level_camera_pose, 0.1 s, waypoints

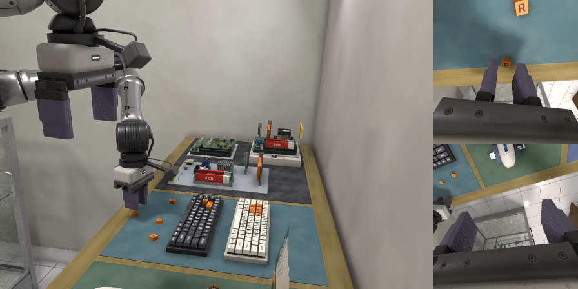R -185 119 475, 0 100 0, -28 0 -96, 94. L -196 412 799, 0 100 0, -42 0 -91, 24. Base. Camera 452, 1 30 95, 100 -3 0
R454530369500600500472500404094 L451603450500600500458500409024 B500500500

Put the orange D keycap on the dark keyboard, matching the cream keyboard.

L450603450500600500458500409024
